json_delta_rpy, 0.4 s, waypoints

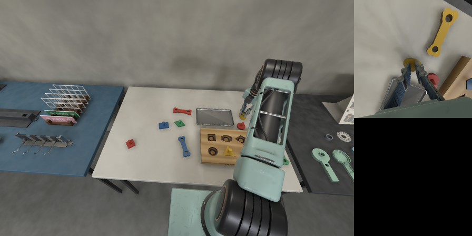R 622 -252 34, 0 -1 -100, -77 -64 1, 15. Base. Camera -5 140 751, 61 4 -79, 7 -100 0

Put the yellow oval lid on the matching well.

{"arm": {"position": {"x": -9.0, "y": 6.8, "z": 37.0}, "rotation": {"roll": 0.0, "pitch": 0.0, "yaw": 9.5}, "grip": 0.09}}
